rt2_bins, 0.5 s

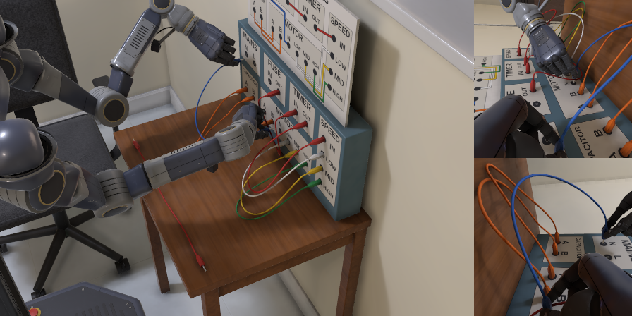R 656 22 82, 75 13 -65, -2 98 18, 0, tips 16 36 125, 16 59 126, 7 44 64, -10 43 57, -21 41 52. L 653 203 193, 75 -1 -66, 1 100 0, 1, tips 16 -35 124, 16 -58 126, 6 -45 65, -10 -43 57, -21 -41 52. Base. Camera 137 -1064 1120, 27 67 -69, 91 -41 -3

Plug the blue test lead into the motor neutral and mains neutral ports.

0 129 126 127 128 128 126 255 128 128 128 128 128 128 128 128 128 128 128 128 128 128 128 129 129 129 128 128 126 254 128 128 128 128 128 128 128 128 128 128 128 128 128 128 128 128 128 128
